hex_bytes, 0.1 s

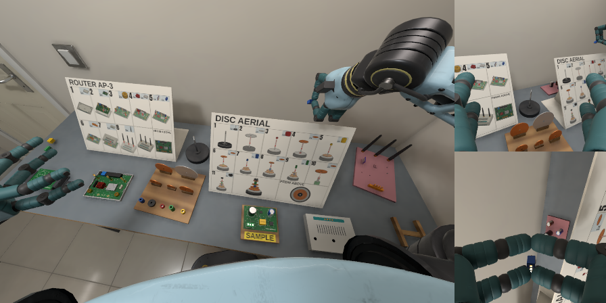R 249 286 370, 3 80 60, -3 60 -80, 0, tips 19 -6 109, 19 8 109, -19 9 109, -19 -7 109. L -340 275 169, 59 7 80, 80 -7 -59, 112, tips 19 66 131, 19 -66 131, -19 -66 131, -19 66 131. Base. Camera 1456, 0 81 58, 100 0 0

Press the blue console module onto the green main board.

800800800800800800FFF80080080080080080080080080080080080080080080080080080000080080080080080080080080080080080080080482D812
